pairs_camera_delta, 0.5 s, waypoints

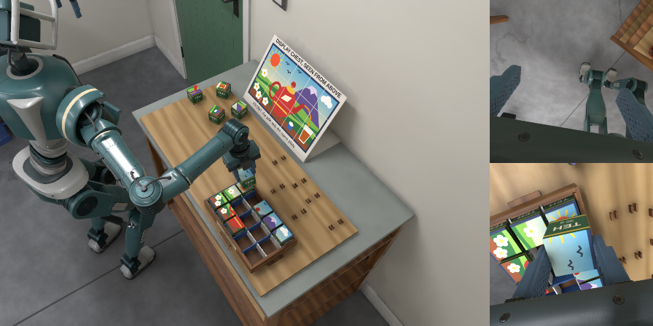R 1 35 1285, 13 60 79, 89 -43 18, 47. L -707 -616 1571, 0 59 81, 81 47 -35, 110. Base. Camera 2011, 0 -59 -81

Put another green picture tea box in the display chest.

R: position x=+25 y=+35 z=-20 rotation rx=-1.3 ry=-3.5 rz=-6.1 grip=-4 | L: position x=+0 y=+0 z=+1 | base forward=+0 left=+0 turn_left=+0.0
